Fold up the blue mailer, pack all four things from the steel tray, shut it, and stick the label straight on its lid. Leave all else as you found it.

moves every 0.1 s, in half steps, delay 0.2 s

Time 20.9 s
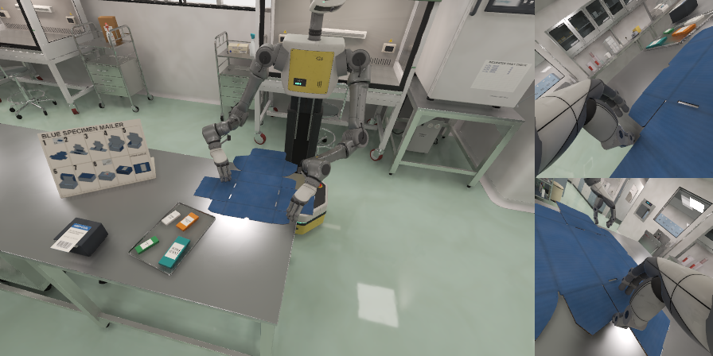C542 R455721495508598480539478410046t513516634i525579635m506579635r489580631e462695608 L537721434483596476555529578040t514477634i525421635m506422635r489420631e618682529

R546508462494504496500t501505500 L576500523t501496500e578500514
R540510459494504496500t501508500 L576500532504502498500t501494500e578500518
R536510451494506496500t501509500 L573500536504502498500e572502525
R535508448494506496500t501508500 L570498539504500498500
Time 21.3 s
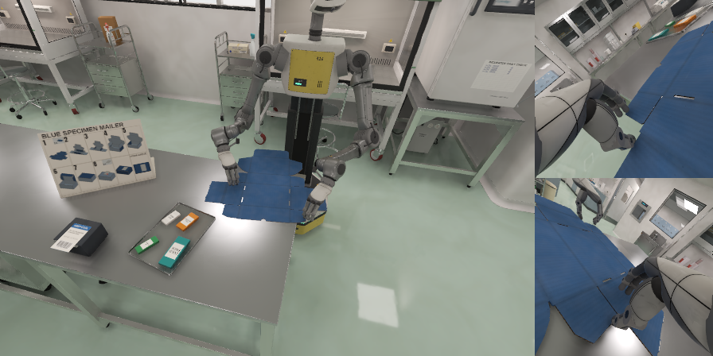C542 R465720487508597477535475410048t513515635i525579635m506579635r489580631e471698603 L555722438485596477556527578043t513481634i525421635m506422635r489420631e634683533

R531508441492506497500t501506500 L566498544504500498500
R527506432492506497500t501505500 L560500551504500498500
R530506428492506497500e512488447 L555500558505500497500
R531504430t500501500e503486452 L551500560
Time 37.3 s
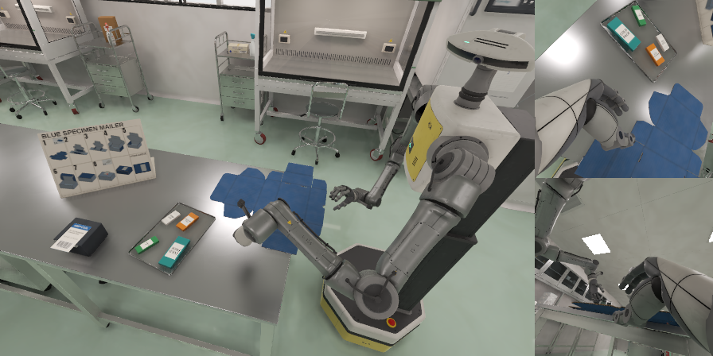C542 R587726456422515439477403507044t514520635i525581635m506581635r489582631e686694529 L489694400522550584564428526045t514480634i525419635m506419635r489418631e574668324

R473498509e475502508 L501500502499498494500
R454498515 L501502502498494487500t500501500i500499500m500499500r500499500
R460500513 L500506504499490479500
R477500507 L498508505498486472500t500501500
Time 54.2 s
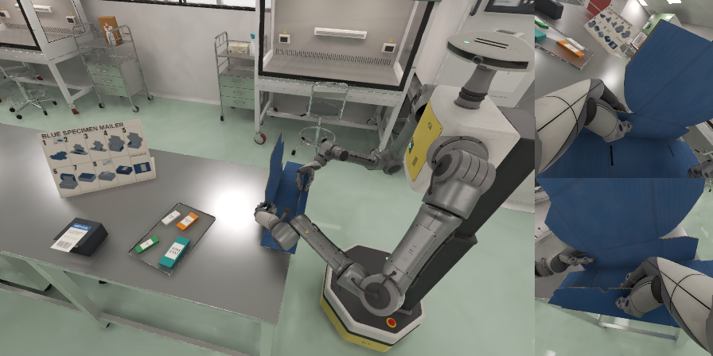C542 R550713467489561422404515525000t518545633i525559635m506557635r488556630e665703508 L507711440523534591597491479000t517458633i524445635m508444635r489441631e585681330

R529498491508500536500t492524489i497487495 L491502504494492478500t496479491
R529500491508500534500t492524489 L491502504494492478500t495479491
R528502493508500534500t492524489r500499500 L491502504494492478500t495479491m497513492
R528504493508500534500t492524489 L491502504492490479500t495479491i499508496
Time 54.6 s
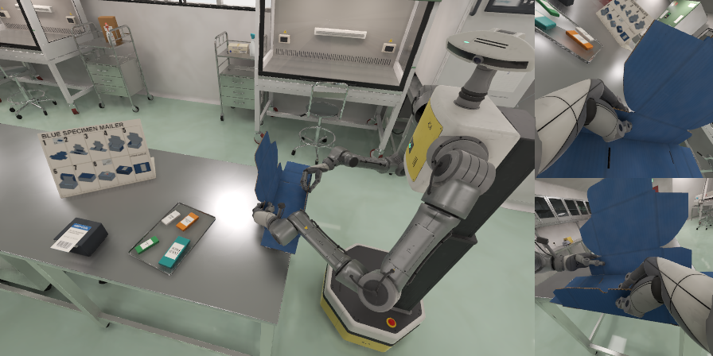C542 R555712465473562426404488524000t518544633i526558635m506557636r488557630e679703505 L505712441523534591596475485000t517458633i524444635m509445635r489442630e586683334

R528504493508500534500t492524489r500498499 L491504504492490479500t495479491
R522504494506498526500t492524489 L493502503495494485500t495479492
R510502497502500513500t492524489 Lt495479492i498508497
Rt492524489 Lt495484494i499506498m496512494
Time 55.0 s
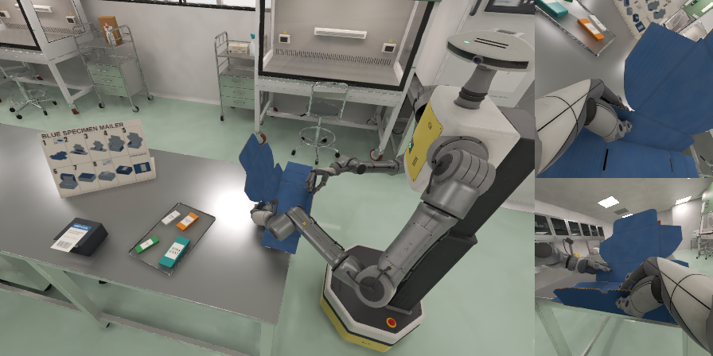C542 R559713464458558430410463523000t518544634i525558635m506557636r488557630e690700505 L502713441523534591591459493000t517458633i525444634m509445635r489443630e584685338

Rt491524489 Lt494488495i499505498m496511494r500499501
Rt491524489 Lt494488495m498510494
R503498501t491524489 Lt494486494i499506497m502509495
Rt491524489 Lt495483493i499507497r500501500
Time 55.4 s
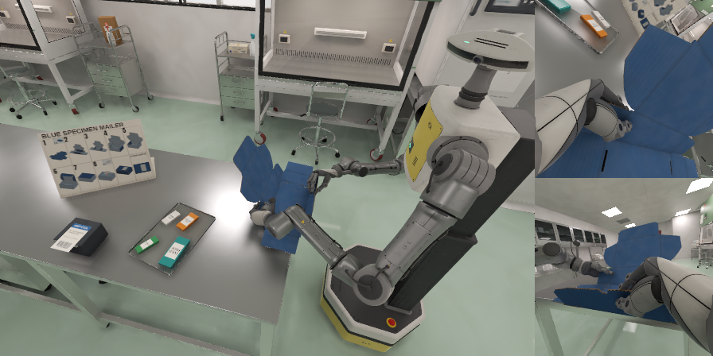C542 R560713464455556430412457523000t518544634i525558635m506557636r488557630e691700506 L502713441523534591590456494000t517458633i525443635m504445635r489443630e583684338

Rt491524489 L501498502t494486495i499506498
Rt491524489 Lt494487495i499505498
Rt491524489 Lt494487496
Rt491524489 Lt494487495
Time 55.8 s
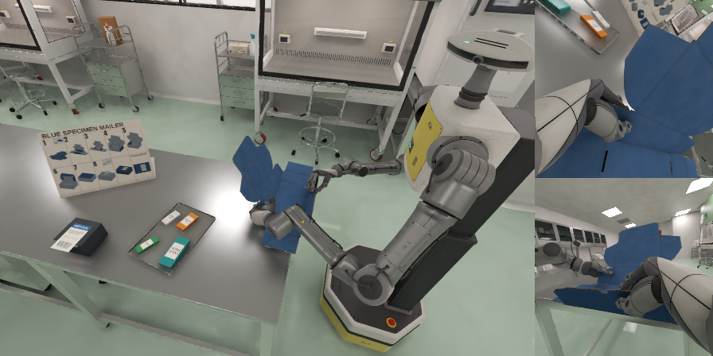C542 R560713464455556430412458523000t518544634i525558635m506557636r488557630e691700506 L502713442523535591590457494000t517458633i525443635m507445635r489443630e583684338

Rt491524489r501497499 Lt494487495
Rt491524489 Lt496491497i499504499m499506497
Rt491524489m500492496r500497499 Lt499497499i500501500m500502499
Rt491524489 Lt500501500i500499500m500499500
Rt492524489 L503498501r500499500
Rt492524489 Lt500501500r500498500
Rt492524489 Lt500501500i500499500m500499500r500498500
Rt492524489 Lt499503500i500497500m500497500r500496500
Rt492524490r500497498 Lt499508500i500491499m500490499r500491501
Rt492524490 Lt498511501i500487500m499484499r500489501
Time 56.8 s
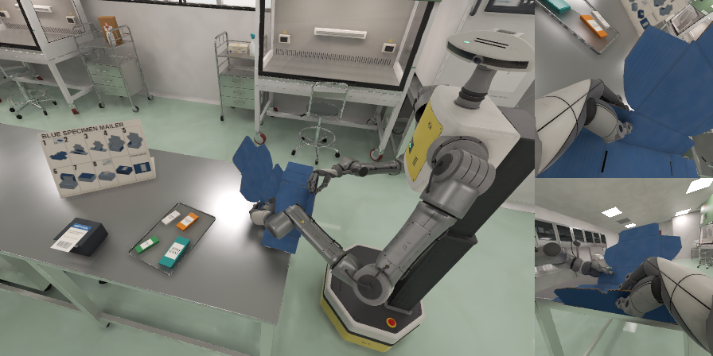C542 R560713464455556430412457523000t517544634i525558635m506557636r488557630e691700506 L502713442523535591590457494002t517460633i526441635m507443635r489442630e583684339

Rt492524489 Lt498510501i500489501m499487500r500488501
Rt492524489
Rt492524489 Lt500502500i499498500
Rt492523489
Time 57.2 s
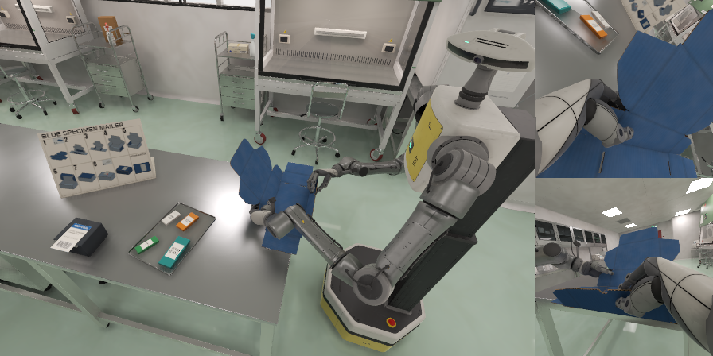C542 R560713464455556430412457523000t517544634i525558635m506557636r488557630e691700506 L502713442523535591590457494027t515471634i526429635m507428635r489430631e583684339

Rt492523489 Lt500499500
Rt492523489
Rt492523490
Rt492523490m500493496
Rt492523490 L499498498501500497500
Rt492523490 L488502484498496487500
Rt492523490 L477504467495494480500
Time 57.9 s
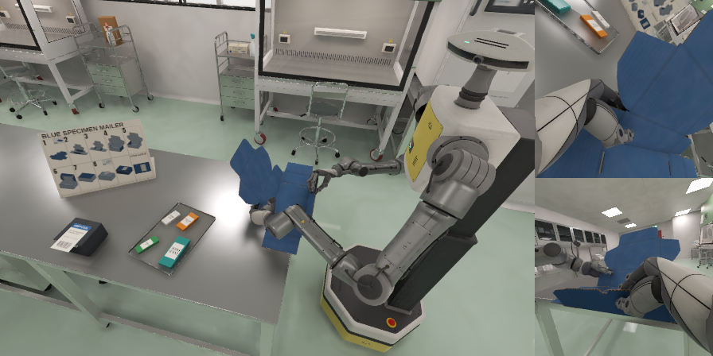C542 R560713464455556430412457523000t517544633i525558635m506557635r488557629e691700506 L502713442523535591590457494030t515472634i525427635m506426635r489426632e583684339

Rt492523490 L475502443495496485500
Rt492523490m500493497 L475498421497500495500
Rt492523490 L469488408
Rt492523490 L466482410499502503500t500501500i500499500
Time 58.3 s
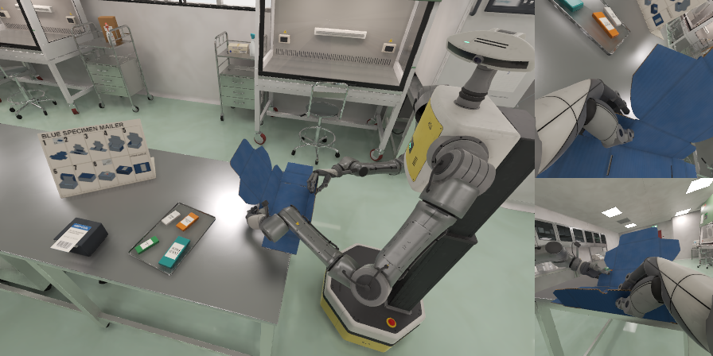C542 R560713464455556430412458523000t517544633i525558635m506557635r488557629e691700506 L497714434524534591585447497030t515472634i525427635m506426635r489426632e580681335

Rt492523490 L479480437499506512500
Rt492523490 L494482465497512521500i500499500m500499500r500499500
Rt492523490 L506484486498516528500t500501500
Rt492523490 L513484494497518530500t500501500i500499500m500498500r500498500
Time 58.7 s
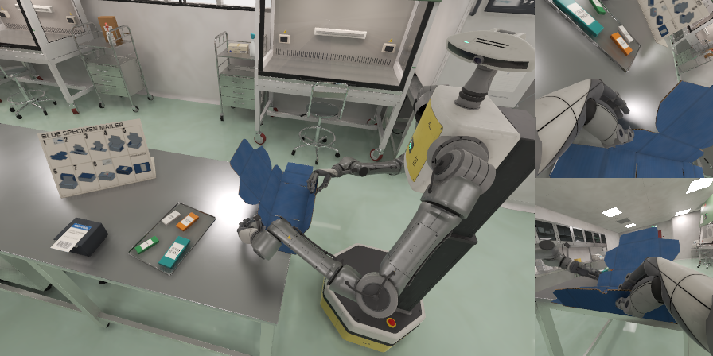C542 R560713464455556430412458523000t517544633i525558635m507557635r488557629e692700506 L491711417525535590587450496031t515473634i525426635m506426635r489426632e579673326

Rt492523490 L515486499498520532500
Rt492523490 L515486499499520534500t500501500i500499500
Rt492523490 L515484499498518532500t500501500
Rt492523490 L515486499498518532500t500502500i500498500m500499500r500499500
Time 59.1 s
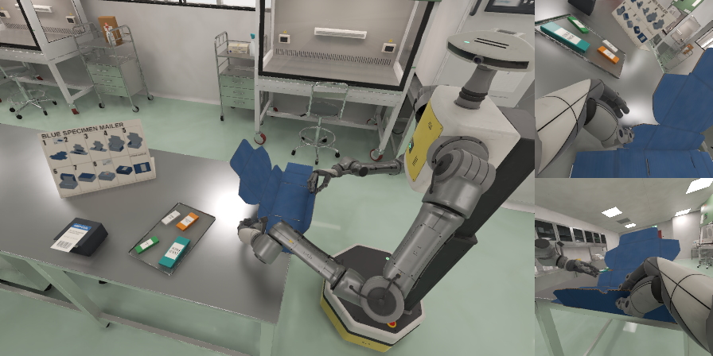C542 R560713464455556430412458523000t517544633i525558635m507557635r488557629e691700506 L493709414528543586594471484033t515474634i525425635m506424635r489424632e580672323

Rt492523490i497488494 L515486499498520532500
Rt492523490 L515484499498520532500t500502500m500498500r500498500
Rt492523490r501496498 L515484499498518532500
Rt492523490 L517486498500518531500i500499500
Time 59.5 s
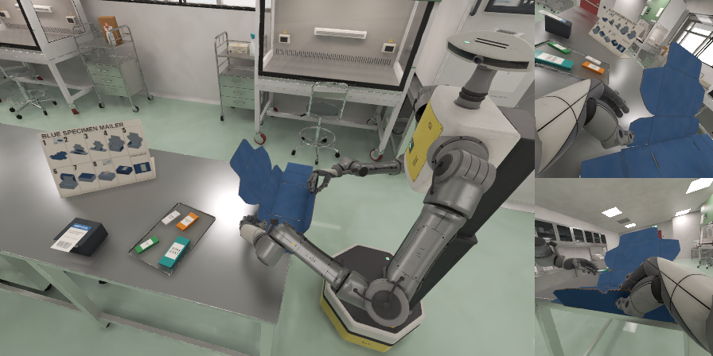C542 R560713464455556430412458523000t517544633i525558635m507557635r488557629e691700506 L496706413528552581596494471036t514475634i525423635m507423635r489423632e582672320

Rt492523490i498487495 L517486498500520531500t500501500
Rt492523490r500497498 L516486501498520532500t500501500i500498500m500499500r500499500
Rt492523490i497488495 L515486499498520532500t500501500i500499500
Rt492523490 L517486498498520532500t500502500i500499500m500499500r500498500
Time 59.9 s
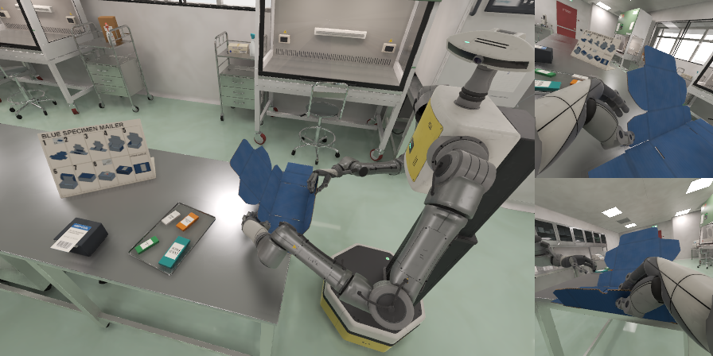C542 R560713464455556430412457522000t517544633i525558635m507557635r489557629e691700506 L499704413525560576589517458038t514476634i525422635m507422635r489421632e584672319

Rt492523490 L517484498498518532500m500499500
Rt492523490i498487494 L518486500498518532500t500502500i500498500m500498500
Rt493523490 L517486498498520532500
Rt493523490 L515488499498518528500i500499500
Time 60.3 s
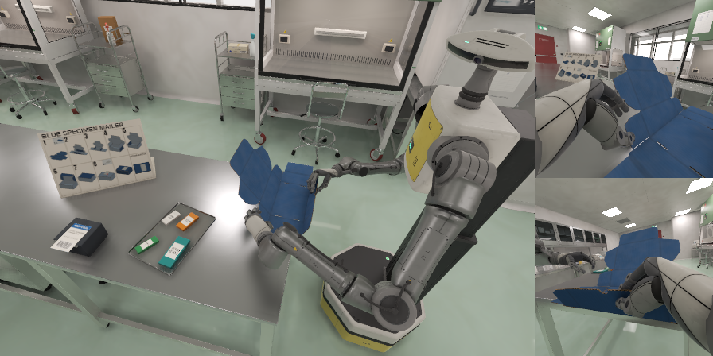C542 R560713464455556430412458522000t517544633i524558635m507557635r489557629e691700506 L502701412520567572575537445041t514478634i525421635m507421635r489420632e586673319

Rt493523490i497488495 L509492500499510516500
Rt493523490
Rt493523490
Rt493523490i498487494
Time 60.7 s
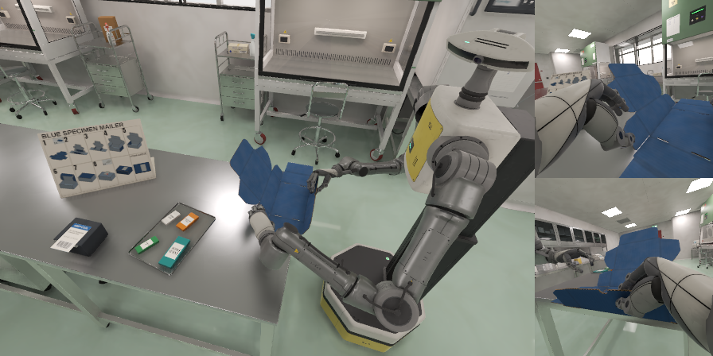C542 R560713464455556430412458523000t517544633i525557635m507557635r489557629e691700506 L504700411514571569560549437044t514479634i525419635m507419635r489419632e587674319

Rt493523490 L504496503499502503500t500501500r500499500
Rt493523491 L509492500499510516500
Rt493523491i498488495 L515488499498516528500i500499500m500499500r500498500
Rt493523490 L517486498498518532500
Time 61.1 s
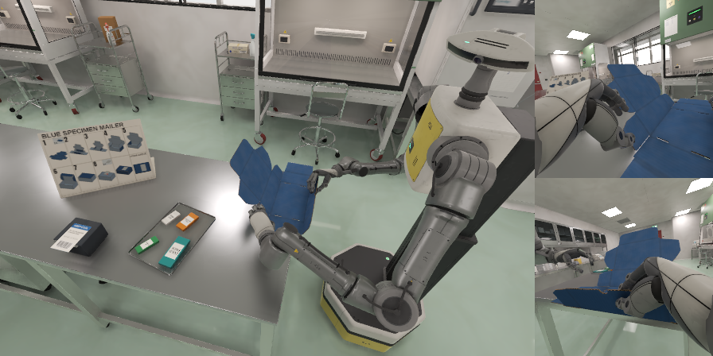C542 R560713464455556430412458522000t517544633i525557635m507557635r489557629e691700506 L504699412513572568558550436044t514479634i525419635m507419635r489419632e587674320

Rt493523490 L517486498498520532500t500501500i500498500m500498500
Rt493523490i497489495 L517488498498520532500
Rt493523490 L517488498498518532500t500502500r500499500
Rt493523490 L519488498498518532500
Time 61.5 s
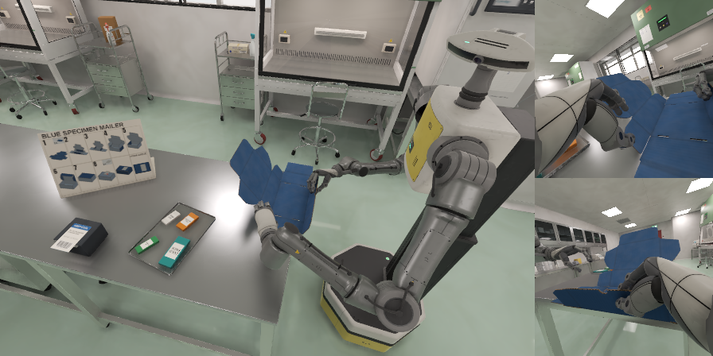C542 R561713464455556430412458523000t517544634i526558635m507557636r489557629e691700506 L507697411505575566535560428046t514480634i525418635m507417635r489417632e588675320

Rt493523490 L519488502496518529500t500502500i500498500m500498500r500498500
Rt493523490 L520492519485510516500t500502500r500497500
Rt493523490i497488495 L523498538476500505500i500498500r500498500
Rt493523490 L527502551471492499500t499504500i500496500m500497500r500496500
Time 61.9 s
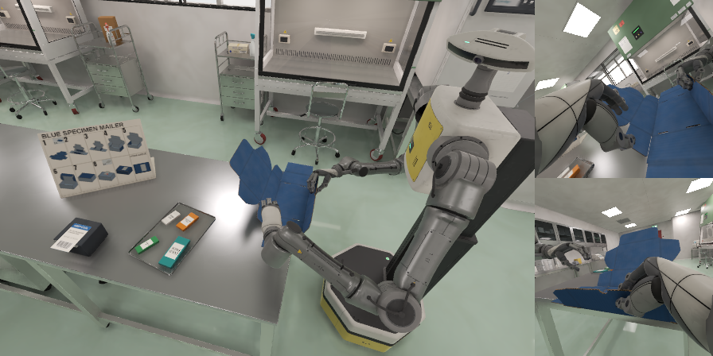C542 R560713464455556430412458523000t517544634i526558635m507557636r489557629e691700506 L510695411495578563511563423050t513482634i525416635m507416635r489416632e589676320

Rt493523490 L530504557466488494500t500502500i500498500m500498500r500499500
Rt493523490 L529504559465488492500t499504500i500496500m500496500r500496500
Rt493523490 L527504560466488494500t500501500i500499500m500498500r500499500
Rt493523490 L527504560466486494500t499504500i500496500m500496500r500496500
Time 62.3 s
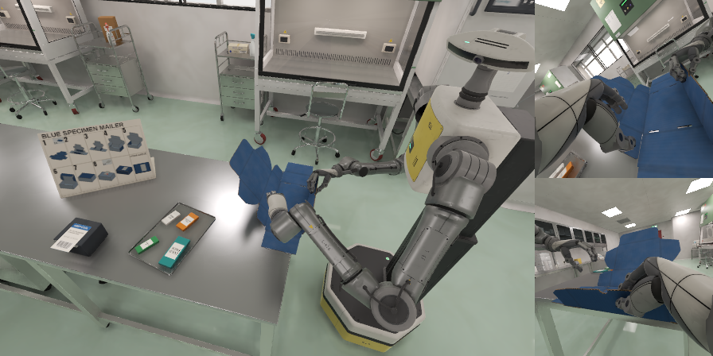C542 R560713464455556430412458523000t517544634i526558635m507557636r489557629e691700506 L516697421495590542517543411056t513485634i525413635m507413635r489412632e585672318

Rt493523490 L529504559466486494500t500502500i500499500m500499500r500499500
Rt493523490 L527504560466486494500t499505500i500496500m500496500r500496500
Rt493523490 L525508561468488493500t500502500i500499500m500499500r500498500
Rt493523490 L524526559473490495500t499504500i500496500m500496500r500495500
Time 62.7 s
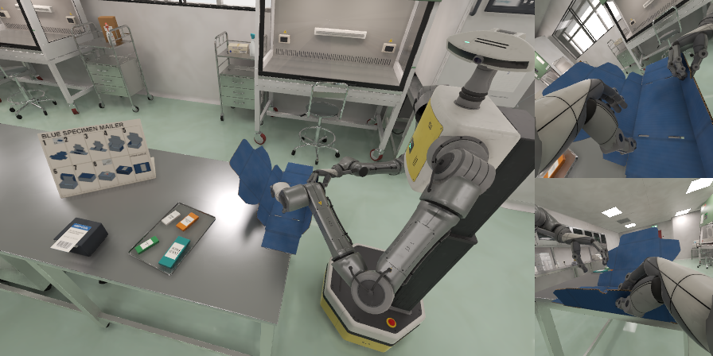C542 R560713464455556430412458523000t517544634i526558635m507557636r489557629e691700506 L521699433497598517528518406063t512489634i525410635m507410635r489409632e577674328

Rt493523490 L523548558483494497500t500501500i500498500m500498500r500498500
Rt493523490 L521570557493498499500t499504500i500495500m500495500r500496500
Rt493523490 L516578552498500501500t499505500i500495500m500495500r500496500
Rt493523490 L512568534
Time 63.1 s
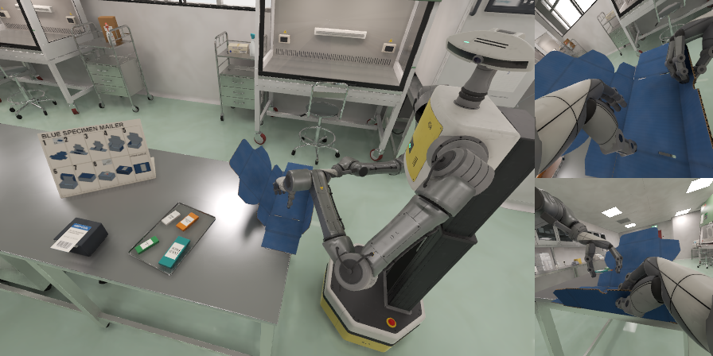C542 R560713464455556430412458523000t517544634i526558635m507557636r489557629e691700506 L526707445501600500534500406070t512492634i525406635m507406635r489405632e570677344

Rt493523490 L507552514
Rt493523490 L504540503
Rt493523490 L503532501
Rt493523490 L503518501
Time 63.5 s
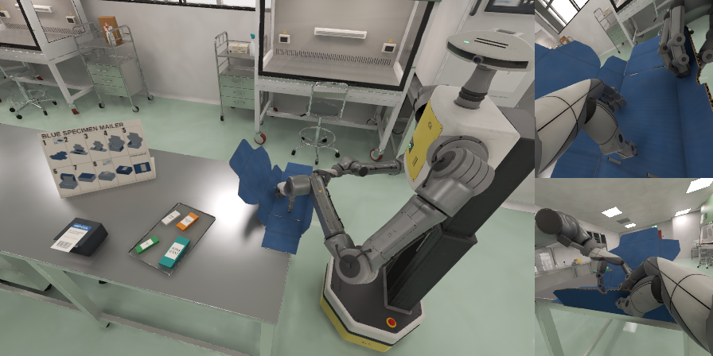C542 R560713464455556430412458523000t517544634i526558635m507557636r489557629e691700506 L528721452501600500534500406079t511497634i525402635m507401635r489401632e574683351

Rt493523490 Lt500499500
Rt493523490 Lm500498501
Rt493523490
Rt495516494i498492497m500495498r500497499
Rt498505498i499498499m500499499r500499500 Lm500497502
Rt500499500i500501500m500501500r500501500 Lt500498500
Lm500496502
Ri500501500m500501500r500501500
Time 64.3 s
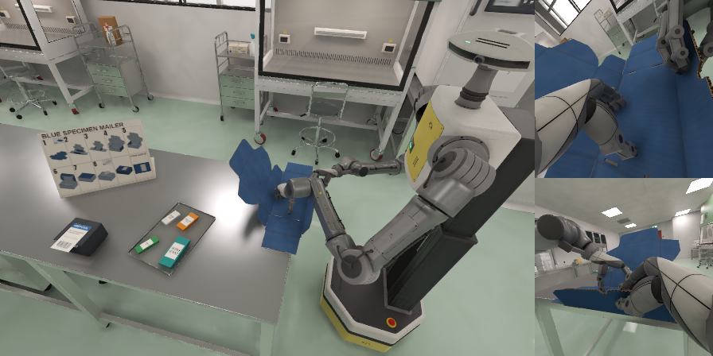C542 R561713464455556430412457523000t517542634i526559635m507558636r489558629e691700507 L528722452499600501534501406079t511498634i525402635m507403635r489401632e575684352

Rt500499500m500501500r500501500
Rt500497500i500503500m500503500r500503500 Lt500497500m500495502
Rt499492500i500507500m500508500r500508501
Rt498490500i500510500m500511500r500512501 Lm500494502
Rr500511501
Ri499505500r500506501 Lt501497500
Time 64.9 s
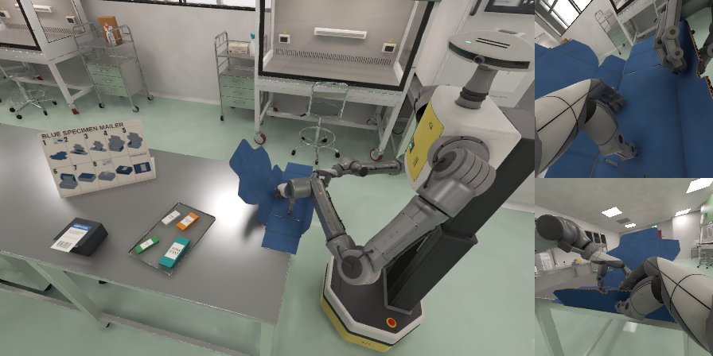C542 R561713464455556430412458523012t516536634i526565635m507565636r489564630e691700506 L528722452499600501534502406079t511497633i525402635m507403635r489401632e576684351

Rr500501501
Rt500499500 Lm500493502
Lt501496501
hold
hold
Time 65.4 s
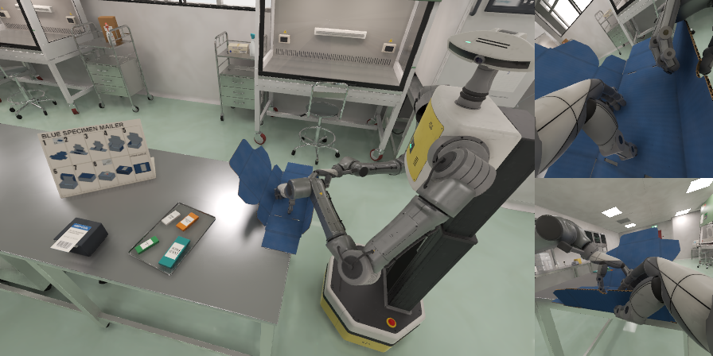C542 R561713464455556430412458523025t515530634i525571635m507571636r489572631e691700506 L528722452499600501534502406078t511497634i525402635m507403635r489401632e576684351

L502516499m499493501
R504490500 Lm499492501
R520456495501500502500
R533428495503498505500t500501500i500499500m500499499r499499500
R533436509512496507500t500503500m500498499
R527462523521494507500t501508498i500497499m500497499r500498500 Lm499491501
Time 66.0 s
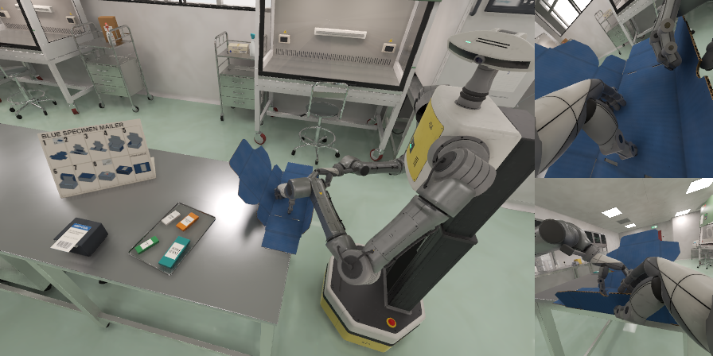C542 R562709463455556430413457522025t515530634i525571635m507571636r489572631e693700505 L528722452499600501534501406079t511497634i525402635m506403635r489401632e576684351

R521482534529492508500t500501500i500498500m500499500
R519492540533490509500t500503499i500498500m500499500r500498500
R518496542534490510500t500511497i499494499m499497499
R517496541534490510500t500500501i500499501m500498501r500498500 Lm500491501
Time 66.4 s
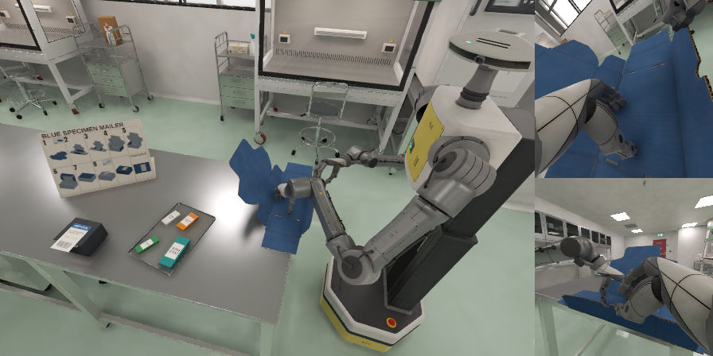C542 R569700468454563438414450512017t516535633i525569635m507568635r489570631e697697512 L528722452499600501534501406078t511496634i525402635m506402635r489401632e575684351

R519496540534490510500t499498501i500501500m500500501r500498500
R519496540534492510500t499502499i500497499m500498499r500497500
R519496540534492510500t500498501i501499500m500498500r500499500
R519496540534490510500t500501500i500500501m500499500r500498500
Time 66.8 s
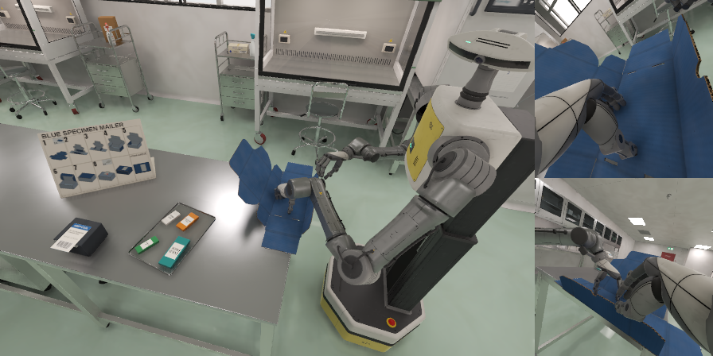C542 R573699477453574452419443491014t516537633i524567635m507567636r489567631e699691526 L528722452499600501534501406078t511496634i525402635m506402635r489401632e575684351

R519498540533490509500t500508498i499497499m500497499 Lm499490501
R517498536530492508500t500500501i500499500m500499500
R512498521518496505500t500502500i500498500m500499500
Rt500510496i500493498m500497499
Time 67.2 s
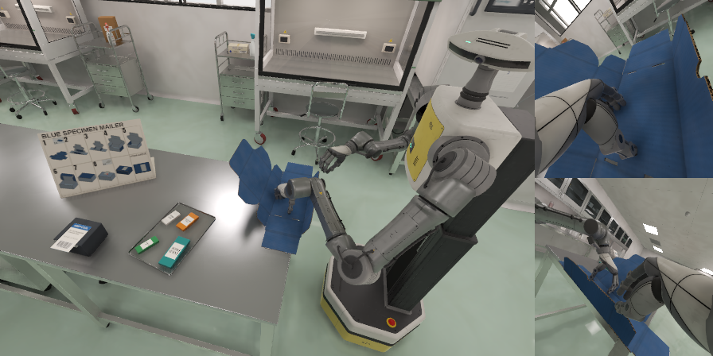C542 R577699487449581469424441471008t517540633i524565635m507565635r489565631e702683538 L528722452499600501534501406078t511497634i525402635m507402635r489401632e575684351

Rt499497501i500500501m500500501
R497500499500500500500m500501501
R498506505500496500500t499493503i501503502m500500501r500498500 Lm500489501
R499530525499488503500t499500500i500499500
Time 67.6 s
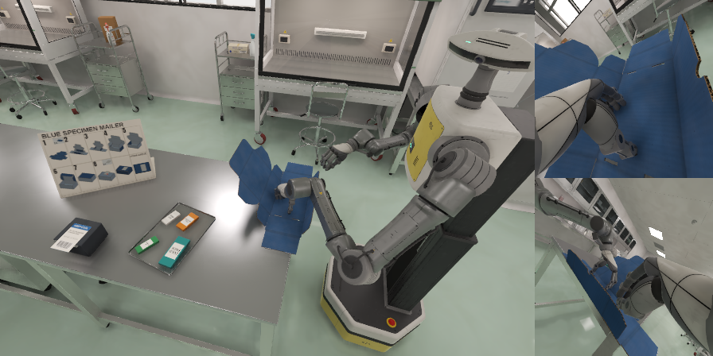C542 R578699490448582475426442465000t518546632i524560634m507562634r489565631e703680541 L528722452499600501534501406078t511496634i525402635m506402635r489401632e575684351

R498554546496480506500t501508498i500495498m500497499r500496500
R496564557495476507500t500502500i500497500m500497500
R494562556495476507500t500505498i500496499m500498499r500495500 Lm500490502
R492558544495478504500t499497501i500501500m500499500r500498500
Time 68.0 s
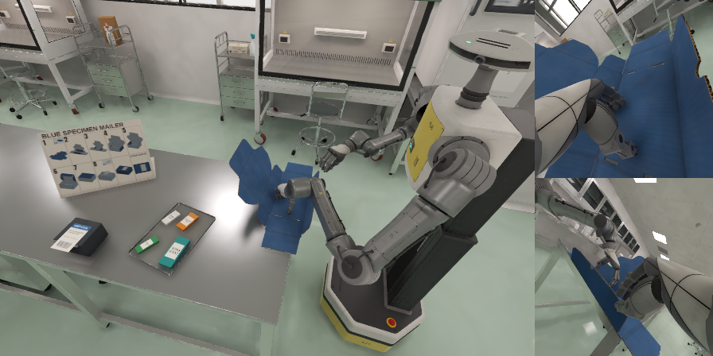C542 R578705494449580470431440459005t517541634i525561635m507562635r489562631e701672552 L528722452499600501534501406078t511496634i525402635m507401635r489401632e575684351

R490550525497482504500t500501501i500498500m500497500r500496500
R482532482499490503500i500497501m500496501r500497500
R469512450500494500500t501504500m500496500
R451490457499486498500t500505499i499497499m500502501
